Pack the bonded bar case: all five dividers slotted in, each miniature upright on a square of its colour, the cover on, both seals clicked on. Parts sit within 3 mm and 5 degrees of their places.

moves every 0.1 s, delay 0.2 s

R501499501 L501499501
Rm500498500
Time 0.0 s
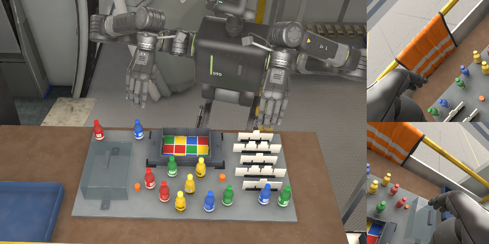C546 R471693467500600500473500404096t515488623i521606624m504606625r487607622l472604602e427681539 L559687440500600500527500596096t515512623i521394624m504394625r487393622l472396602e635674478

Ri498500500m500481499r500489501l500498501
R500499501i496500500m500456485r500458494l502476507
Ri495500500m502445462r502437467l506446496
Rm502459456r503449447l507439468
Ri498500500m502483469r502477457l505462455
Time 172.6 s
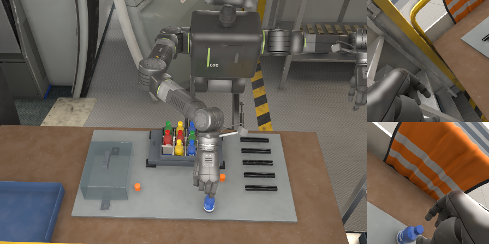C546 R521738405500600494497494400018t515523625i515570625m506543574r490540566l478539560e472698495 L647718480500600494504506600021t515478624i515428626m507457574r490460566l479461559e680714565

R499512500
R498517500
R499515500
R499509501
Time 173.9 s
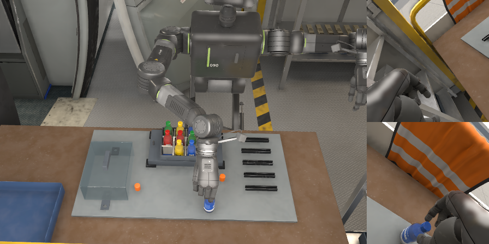C546 R521744405500600495496495400011t515529625i515567625m506543574r490540566l478539560e471701494 L647718480500600494504506600021t515478624i515428626m507457574r490460566l479461559e680714565

Rt500504500i500495500
Rt500505500i501495500
Rt500505500i501495500
Rt500501500i501495500
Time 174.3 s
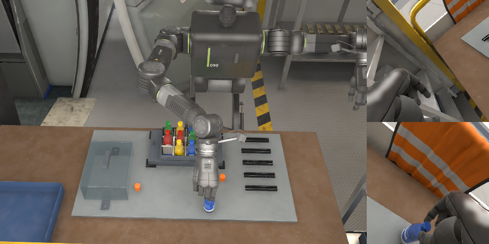C546 R521744405500600495496495400003t515534625i516562626m506543574r490540566l478539560e471701494 L647718480500600494504506600021t515478624i515428626m507457574r490460566l479461559e680714565

Rt500504498i500495498
Rt501510496i501491496m500500497r500500498l501500498
Rt502515494i502488495r500500497
R499495502t501514495m500500497l501501497
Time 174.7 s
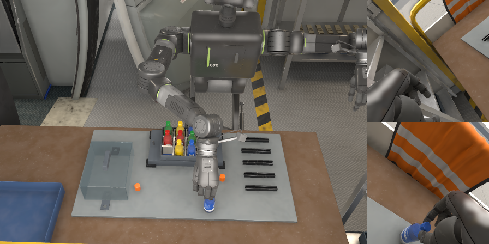C546 R521744405500600495496495400002t515534624i516560625m506543574r490540565l478539559e471701494 L647718480500600494504506600021t515478624i515428626m507457574r490460566l479461559e680714565

R498487503500501500500t501513496m500500497r500500497
R492478510500504500500m500500497r500500497l501500498
R484472523500507500500m500500497r500500497l500500498
R475471535500510500500
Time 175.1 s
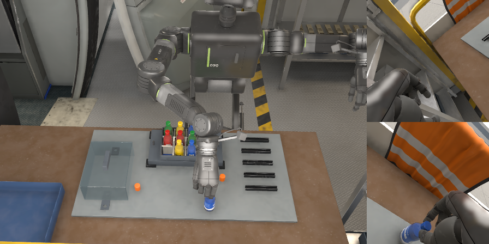C546 R520741406500600495494495400001t516535624i516560625m506544570r490540562l479540556e470699495 L647718480500600494504506600021t515478624i515428626m507457574r490460566l479461559e680714565

R470472543500511500500m500500497r500500497l500500498
R468474545500512500500
R468474546501512500500m500500497r500501497l500501498
R468474546501513500500
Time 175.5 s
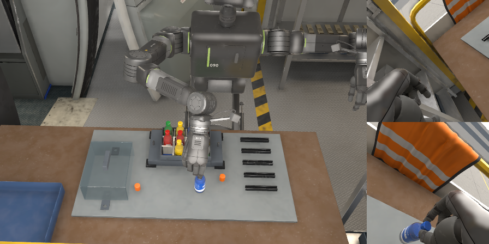C546 R510730421500600494481494402001t516535624i516560625m507544566r490540559l479540554e455691502 L647718480500600494504506600021t515478624i515428626m507457574r490460566l479461559e680714565

R469475546501512500500m500501497l500501498
R468475546501512500500
R468474547501512500500r499501499l500501499
R469477545501512500500
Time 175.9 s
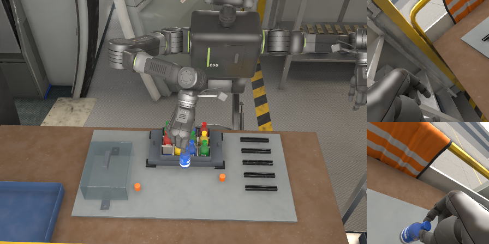C546 R498721439499600494465494407002t516535624i516560625m507545563r490541557l478541551e443685512 L647718480500600494504506600021t515478624i515428626m507457574r490460566l479461559e680714565

R471482542501511500500e478490525
R476496533501510500500r500502499e482495520
R484515522501508500500
R492528511
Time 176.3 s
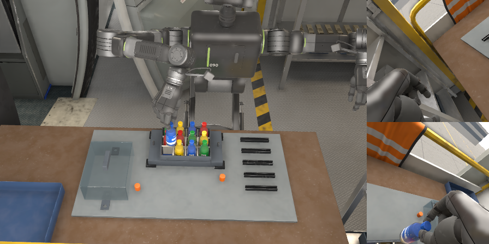C546 R487714455498600494451494413002t516535624i516560625m507545563r490542556l478542551e434682521 L647718480500600494504506600021t515478624i515428626m507457574r490460566l479461559e680714565

R497527504501502500500
R498518501
R499508501
hold
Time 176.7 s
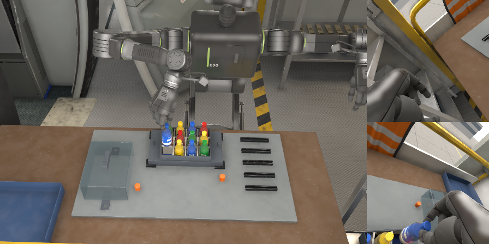C546 R485724457498600495447495415002t516535624i516560625m507545563r490543555l478542551e431686522 L647718480500600494504506600021t515478624i515428626m507457574r490460566l479461559e680714565

hold
R499509501
R500522501
R499536501
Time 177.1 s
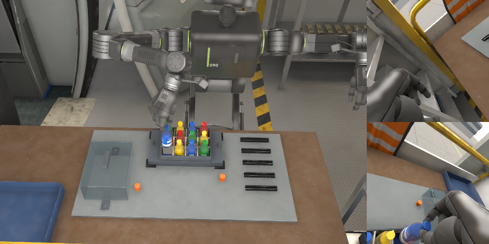C546 R485727458498600495447495415002t516535624i516560625m507545563r490543555l478542551e431686521 L647718480500600494504506600021t515478624i515428626m507457574r490460566l479461559e680714565

R499541501
R499535501
R499524501
R499511501
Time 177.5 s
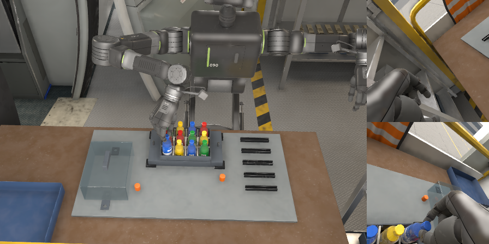C546 R485740458498600496447495415002t516535624i516560625m507545563r490543555l478542551e429693520 L647718480500600494504506600021t515478624i515428626m507457574r490460566l479461559e680714565

hold
hold
hold
R499500501500501500500t501509497i501491497
Rt500503499i500497499
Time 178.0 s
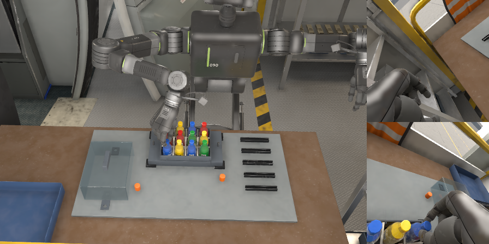C546 R485743458498600495447495415002t516536624i516560625m507545563r490543555l478542551e429694519 L647718480500600494504506600021t515478624i515428626m507457574r490460566l479461559e680714565

R499499501t500499500i500501500
R499499501500499500500t500499500i500501500
R499498501t500498500i500501500
R499496500t500498500i500502500
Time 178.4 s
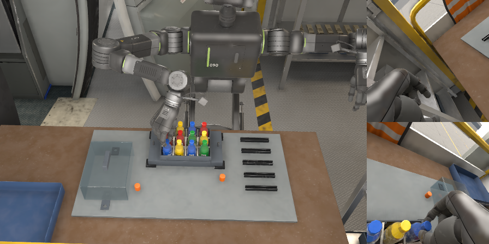C546 R485743458498600496447495416004t515534624i516562625m507545563r490543555l478542551e429694519 L647718480500600494504506600021t515478624i515428626m507457574r490460566l479461559e680714565

R499493500t500493500i500506500m500500502r500499501l500499501
R499489501t500491500i500508500r500499502l500500503
R499482501m500499507r500498506l501498505
R499476501m500498508r500499504l501499503e502487504
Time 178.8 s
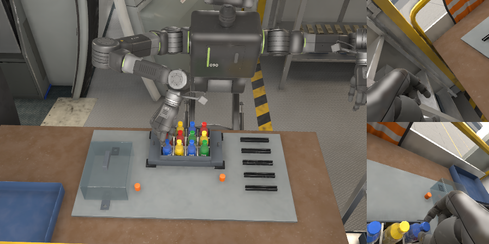C546 R485741458498600495447495415013t515528624i516567625m507545564r490542557l478541552e429693520 L647718480500600494504506600021t515478624i515428626m507457574r490460566l479461559e680714565

R499477501t500498500m500499507r500499506l501498505
R499483501m500500505r500499505
Ri499500500
Rl500500502
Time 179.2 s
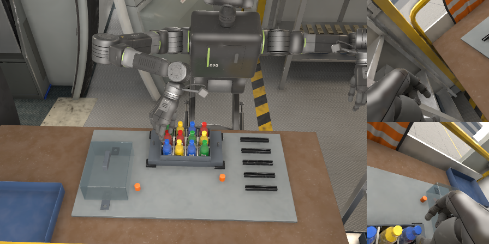C546 R485733458498600495447495415018t515524624i516571625m507543573r490541564l479539558e430689521 L647718480500600494504506600021t515478624i515428626m507457574r490460566l479461559e680714564

Rr500500501
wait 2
Rt500499501i500501501
Rt500491502i501510502m499501512
Rt500479502i503521502m498511532
Rt500471499i506528499m497543547
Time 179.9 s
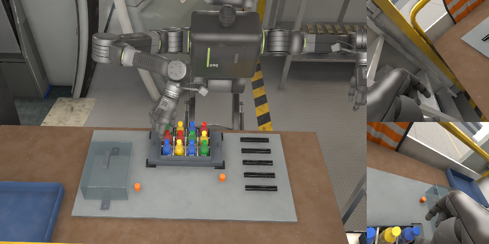C546 R485733458498600495447495415020t515523625i515572626m507543574r490540566l478539560e430689521 L647718480500600494504506600021t515478624i515428626m507457574r490460566l479461559e680714564

Rt500474497i505523497m498557537
Rt500484497i506514497m502544518
Rm503527502
hold
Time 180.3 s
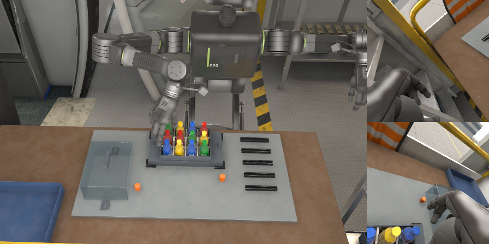C546 R485733458498600495447495415094t515490624i521604625m504595626r490540566l478539560e430689521 L647718480500600494504506600021t515478624i515428626m507457574r490460566l479461559e680714564

hold
R496499499500502500500t500505501i500495501m500493500
R491499497500505500500t500511501i500489501m500488500
R484499495500509500500t500513501i500488501m500488500
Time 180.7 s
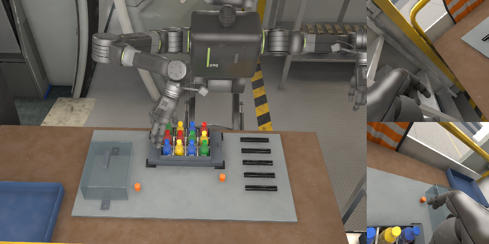C546 R485733458498600495447495416096t515489623i524604625m506604625r490540566l478539560e430689521 L647718480500600494504506600021t515478624i515428626m507457574r490460566l479461559e680714564

R479499493500512500500t500512500i500489500m500488500
R475500491500514500500t500512500i500489500m500488500
R473500489500515500500t500512500i500489500m500488500
R472500489500516500500t500513500i500489500m500488500
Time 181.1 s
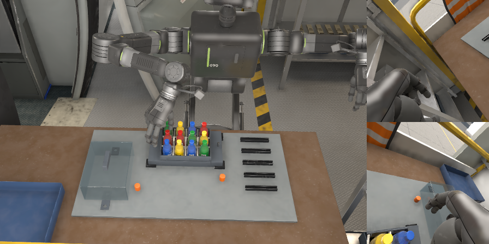C546 R479733455497600496437495423071t515504624i523590626m506590625r490540566l478539560e430689521 L647718480500600494504506600021t515478624i515428626m507457574r490460566l479461559e680714564

R472499490499516501500t500511500i500489500m500488500
R472500490499516501500t500509500i500489500m500493500
R471500489500516500500t500502500i500494500m500495500
R471500489500517500500t500502500i500496500m500497500
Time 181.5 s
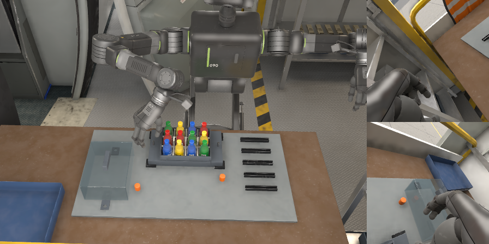C546 R467733450496600496420494440039t515519625i523574626m506573625r490540566l478539560e430690520 L647718480500600494504506600021t515478624i515428626m507457574r490460566l479461559e680714564

R471499489500517500500t500500499m500499500
R473499489500516500500t500506499i500496499m500497499r500500499l501500499
R472499489500516500500t500501500i500499500m500499500r500500501l501500500
R472500490499516501500t500505499i500497499m500497499r500500499l500500499e507494496
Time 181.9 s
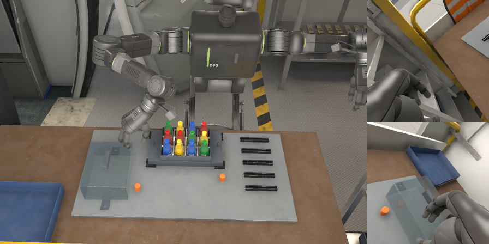C546 R457733446496600498410495457035t515521624i523571626m506571625r490540566l478539560e431691519 L647718480500600494504506600021t515478624i515428626m507457574r490460566l479461559e680714564

R471501490499517501500t500500501i500501500m500501500r500500501l500500501e509492495
R473500490499516500500e510494493
R473501490500516500500
R475503491500515500500
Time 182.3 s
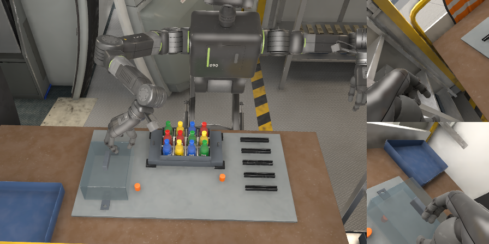C546 R446733442495600498402495479030t515524624i523569625m506570625r490540566l479539560e434689516 L647718480500600494504506600021t515478624i515428626m507457574r490460566l479461559e680714564

R478505492500513500500l500500499
R485507495500510500500
R491507498500507501500
R496504500499504501500
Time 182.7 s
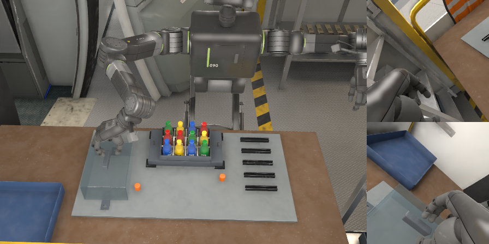C546 R437735438495600500400495498032t515523625i523570625m506571625r490540566l479539560e438691513 L647718480500600494504506600021t515478624i515428626m507457574r490460566l479461559e680714564

hold
hold
hold
R499506499501499499500
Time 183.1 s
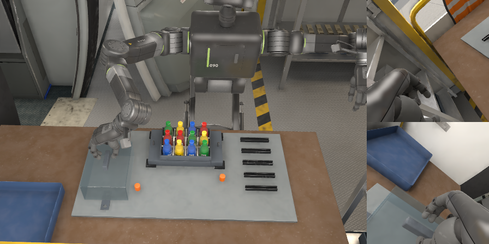C546 R436737437494600499400494503032t515523625i523570625m506571625r490540566l479539559e438692512 L647718480500600494504506600021t515478624i515428626m507457574r490460566l479461559e680714564

R498512498
R498516498
R498514500
R499510501
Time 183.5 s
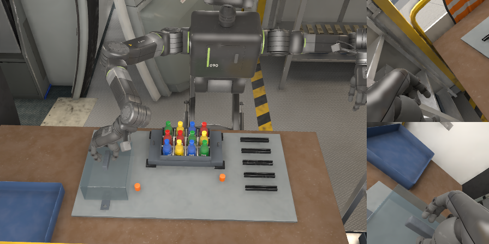C546 R435741436495600500400495502032t515523625i523570625m506571625r490540566l479539559e438694511 L647718480500600494504506600021t515478624i515428626m507457574r490460566l479461559e680714564

hold
hold
hold
Rt500501500i498494501m498493501
Rt501506500m497493502
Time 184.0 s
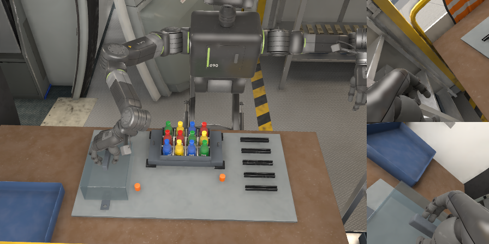C546 R435743436495600500400495502031t515524625i523570625m506571625r490540566l479539559e438695511 L647718480500600494504506600021t515478624i515428626m507457574r490460566l479461559e680714564

Rt501515499i499494500m498493501
Rt501514500i500493500m499491499
Ri500493500m500490498
Rt501505499i499493499m500490497
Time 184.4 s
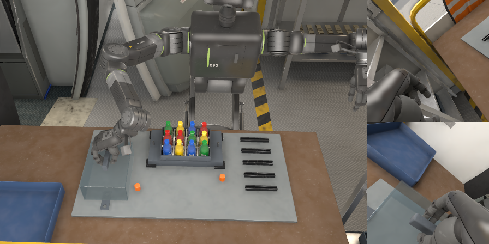C546 R435743436495600500400495502013t516534625i522562626m503562627r490540566l479539559e438695511 L647718480500600494504506600021t515478624i515428626m507457574r490460566l479461559e680714564

Ri499491498m501489496
Rt501507498i499490497m501491496
Ri499492498m501492497
Rt500510498
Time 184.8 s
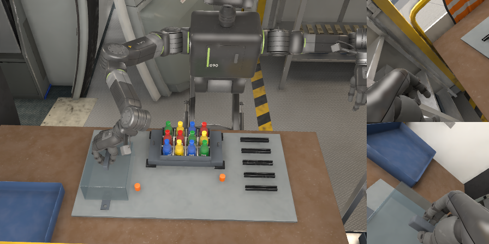C546 R435743436495600500400495502012t516532626i522559626m504559626r490540566l479539559e438695511 L647718480500600494504506600021t515478624i515428626m507457574r490460566l479461559e680714564

Rm500494497
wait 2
R499493501500498500500
R500485501500497500500
R502474503500491500500
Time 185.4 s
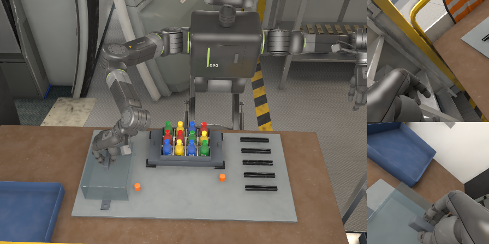C546 R435743436495600500400495501012t516532626i521558626m503558626r490540566l479539559e438695511 L647718480500600494504506600021t515478624i515428626m507457574r490460566l479461559e680714564

R506466505500486500500
R512462508499482500500
R518463510499481500500
R523468513500480500500
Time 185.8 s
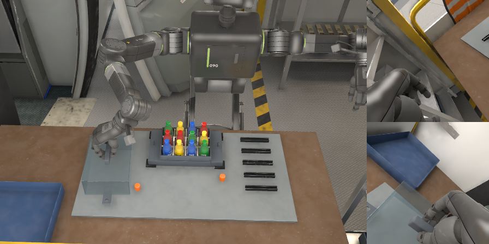C546 R438732438495600499401495485012t516531626i521558626m503557626r490540566l479539559e435689516 L647718480500600494504506600021t515478624i515428626m507457574r490460566l479461559e680714565

R526473514500480500500
R529477515500480500500
R531479516500480500500
R533481517500480499500
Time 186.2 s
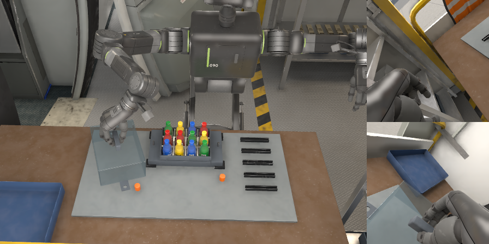C546 R448721443495600498409495459012t516531626i521558626m503557626r490540566l479539559e432685521 L647718480500600494504506600021t515478624i515428626m507457574r490460566l479461559e680714564

R533483518500480499500
R533485518500481500500e497492509
R534487518500480500500e499490508
R535488518500480500500e499493506
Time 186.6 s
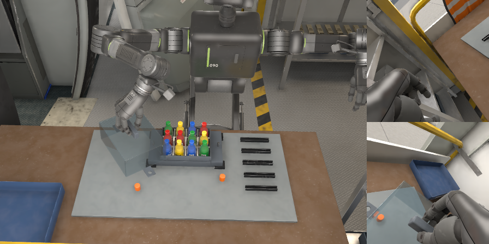C546 R461715449496600496424494436012t516531626i521558626m503557626r490540566l479539559e430682525 L647718480500600494504506600021t515478624i515428626m507457574r490460566l479461559e680714564

R534489518501480499500e499496504
R534490518500480499500e500497503
R535491518500480499500e501496502
R536492518500480500500e502496501
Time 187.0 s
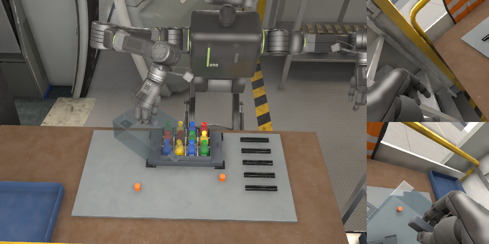C546 R477711456497600495447495415012t516531626i521558626m503557626r490540566l479539559e429680527 L647718480500600494504506600021t515478624i515428626m507457574r490460566l479461559e680714565

R536492518500480500500e503495500
R535495518500480500500
R534496518500480499500
R533503518501481499500
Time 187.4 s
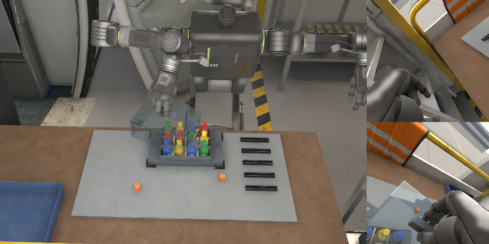C546 R491709463498600495472494404012t516531626i521558626m503557626r490540566l479539559e430678527 L647718480500600494504506600021t515478624i515428626m507457574r490460566l479461559e680714565

R530508516500482499500
R520512511500486500500
R509511505500490500500
R501507502
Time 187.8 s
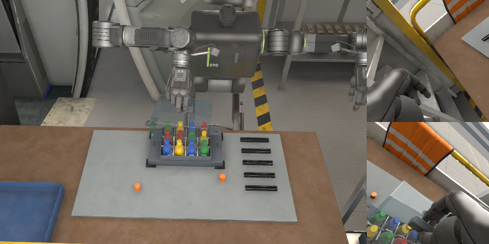C546 R502712468500600495492495400012t516531626i521558626m503557626r490540566l479539559e431679526 L647718480500600494504506600021t515478624i515428626m507457574r490460566l479461559e680714565

hold
hold
hold
R499502499502498499500
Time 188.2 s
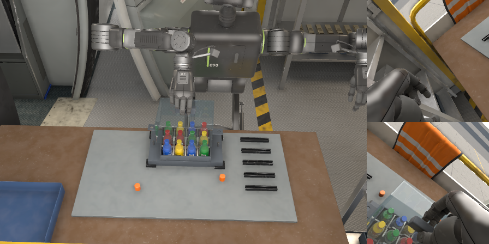C546 R502714468500600495496495400012t516531626i521558626m503557626r490540566l479539559e430681526 L647718480500600494504506600021t515478624i515428626m507457574r490460566l479461559e680714565

R499507497504496499500
R499517495505495499500
R500524496505496499500
R499530498e496511497
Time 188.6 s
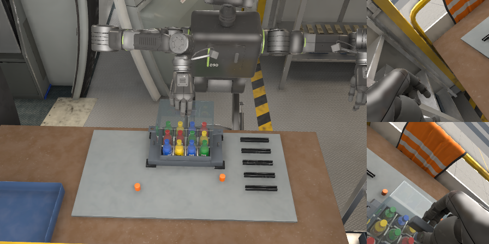C546 R502717467501600499501499400012t516531626i521558626m503557626r490540566l479539559e430683525 L647718480500600494504506600021t515478624i515428626m507457574r490460566l479461559e680714565

R499529500501499499500
R499524501
R499518501
R499513501
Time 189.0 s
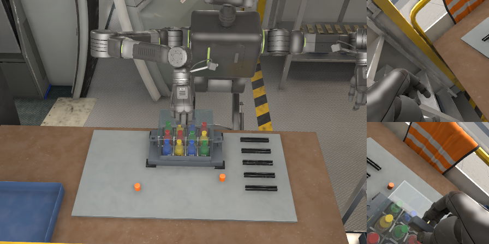C546 R502729467502600502503502400012t516531626i521558626m503557626r490540566l479539559e428688523 L647718480500600494504506600021t515478624i515428626m507457574r490460566l479461559e680714565

R499512501
R499511501
R499509501
R499505501
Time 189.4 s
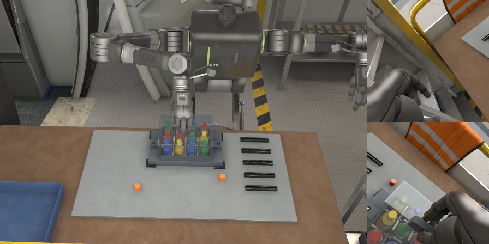C546 R502734467502600502503502400012t516531626i521558626m503557626r490540566l479539559e428690523 L647718480500600494504506600021t515478624i515428626m507457574r490460566l479461559e680714565

hold
R499500501
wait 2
R499501501500501500500t500505499i500497499m500498499
Rt499500500i500499500m500500501
R499500501t500499500i500501500m500501500
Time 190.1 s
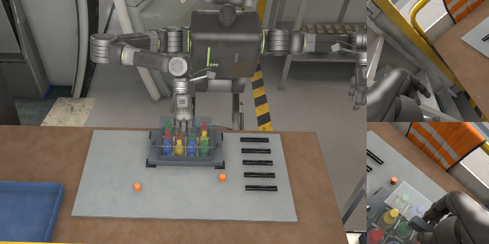C546 R502736467502600502503502400011t516531626i521558626m503557625r490540566l479539559e428691523 L647718480500600494504506600021t515478624i515428626m507457574r490460566l479461559e680714565

R499499501500499500500t500499500i500502500m500502500
Rt500498500i499503500m500502500
R499496500t500497500i499503500m500503500
R499490500t500494499i500507500m500508500
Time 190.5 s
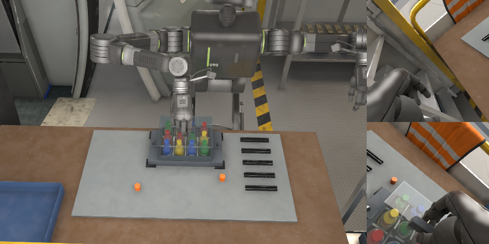C546 R502736467502600502503502400016t516529626i521560626m503559626r490540566l479539559e428691523 L647718480500600494504506600021t515478624i515428626m507457574r490460566l479461559e680714565

R498482500t500492498i502511499m502513499
R495473498t500495498i503509499m502509499
R491469493500500499500m502504500
R480479482499501498500m502501500e495497508
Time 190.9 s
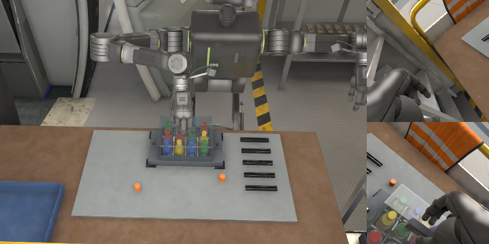C546 R502730466502600502503502400034t516522625i522570626m505571625r490540566l479539559e428689523 L647718480500600494504506600021t515478624i515428626m507457574r490460566l479461559e680714565

R470495472t500501500i501500500
R462508465498501498500
R459513462498501498500
R458517462498502497500
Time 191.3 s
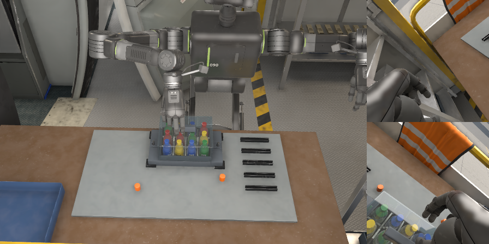C546 R492726457504600501502501400034t516522624i524572625m506572625r490540566l479539559e425690526 L647718480500600494504506600021t515478624i515428626m507457574r490460566l479461559e680714565

R459518463498502498500
R461520464497502498500
R462523464497501498500
R464528466498501497500
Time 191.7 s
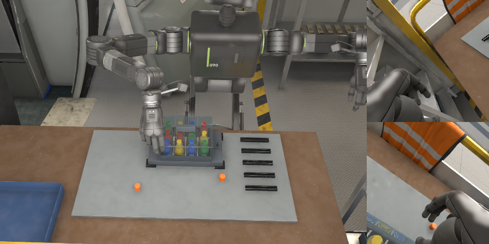C546 R477733442507600499500499400034t516522624i524571625m506572625r490540566l479539559e422697527 L647718480500600494504506600021t515478624i515428626m507457574r490460566l479461559e680714565

R467532469498501498500e500513496
R472538474498502498500
R478541480497502498500
R487536489498501498500
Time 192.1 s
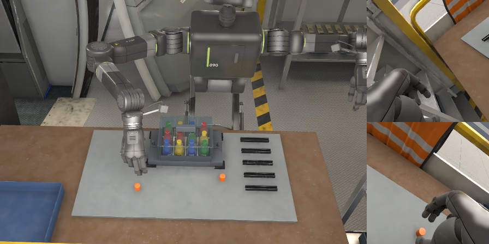C546 R463746429511599496498496400034t516522624i524571625m506572625r490540566l479539559e422703525 L647718480500600494504506600021t515478624i515428626m507457574r490460566l479461559e680714565

R494524495
R498511499
hold
hold
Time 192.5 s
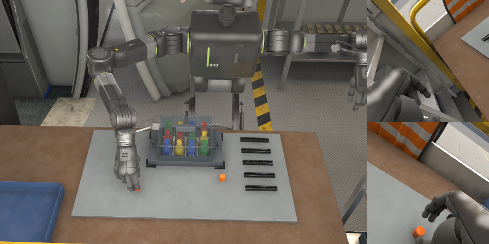C546 R460757425512599495497495400034t516522624i524571625m506572625r490540566l479539559e422709524 L647718480500600494504506600021t515478624i515428626m507457574r490460566l479461559e680714565

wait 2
R500506501t499505500i500495500m500495500
R500513501
R500516502t500505500i500495500
R500511501499501500500t500504500i500495500m500495500
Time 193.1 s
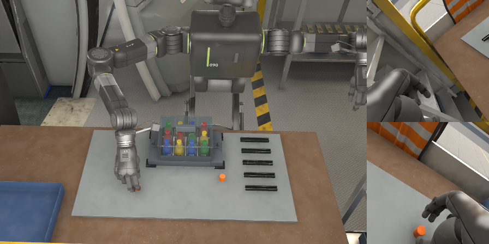C546 R460759425512599494497495400029t515525624i524569625m506569625r490540566l479539559e422710524 L647718480500600494504506600021t515478624i515428626m507457574r490460566l479461559e680714565

R500506501t500504500i500495500
Rt500504500i500495500m500495500
Rt500504500i500494500m500495500
Rt500504500i500494500m500495500
